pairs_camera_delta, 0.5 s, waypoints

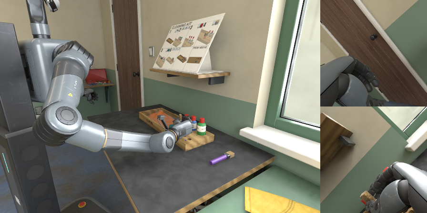R 100 63 831, -6 -25 97, 100 -9 3, 6, tips 17 35 123, 24 58 124, 6 57 124, -14 43 56. L -490 -43 1275, 13 68 72, -20 73 -66, 25, tips 17 -26 123, 25 -67 124, 6 -67 124, -14 -67 121. Camera 417, -1 -96 -29

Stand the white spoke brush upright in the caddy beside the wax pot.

R: position x=+0 y=+1 z=+0 rotation rx=-0.5 ry=-0.1 rz=+0.2 grip=+6 thumb thumb_x=+0 thumb_y=-3 thumb_z=+0 index index_x=+0 index_y=+3 index_z=+0 middle middle_x=+0 middle_y=+3 middle_z=+1 ring ring_x=+0 ring_y=+0 ring_z=+0 | L: position x=+0 y=+1 z=+0 grip=-1 thumb thumb_x=+0 thumb_y=+0 thumb_z=+0 index index_x=+1 index_y=-1 index_z=+0 middle middle_x=+0 middle_y=+0 middle_z=+0 ring ring_x=+0 ring_y=+0 ring_z=+0
